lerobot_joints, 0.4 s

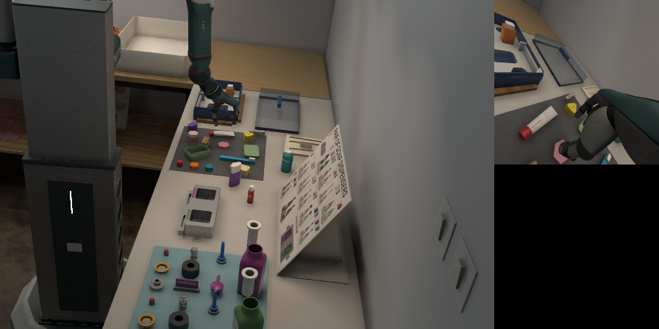R joints 67 65 112 -35 4, 272 -450 91, 4 0 -100, 35 -94 1, 34, tips 15 13 124, 15 81 125, 6 44 74. Torso joints 838. Base. Camera -1600 -419 1026, 86 -6 -51, -1 -100 10
{"j1.pos": 66.7, "j2.pos": 65.4, "j3.pos": 111.5, "j4.pos": -34.6, "j5.pos": 3.7, "grip.pos": 35, "thumb_x.pos": 14.5, "thumb_y.pos": 13.5, "thumb_z.pos": 124.3, "index_x.pos": 15.0, "index_y.pos": 81.0, "index_z.pos": 125.0, "middle_x.pos": 6.2, "middle_y.pos": 43.6, "middle_z.pos": 74.2, "t1.pos": 838.4, "forward.pos": 0.0, "left.pos": 0.0, "turn_left.pos": 0.0}

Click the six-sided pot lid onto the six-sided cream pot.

{"j1.pos": 70.1, "j2.pos": 73.4, "j3.pos": 107.1, "j4.pos": -37.4, "j5.pos": 6.5, "grip.pos": 36, "thumb_x.pos": 14.7, "thumb_y.pos": 13.2, "thumb_z.pos": 124.3, "index_x.pos": 15.0, "index_y.pos": 81.2, "index_z.pos": 125.0, "middle_x.pos": 6.2, "middle_y.pos": 43.6, "middle_z.pos": 74.3, "t1.pos": 838.5, "forward.pos": 0.1, "left.pos": 0.0, "turn_left.pos": 0.0}
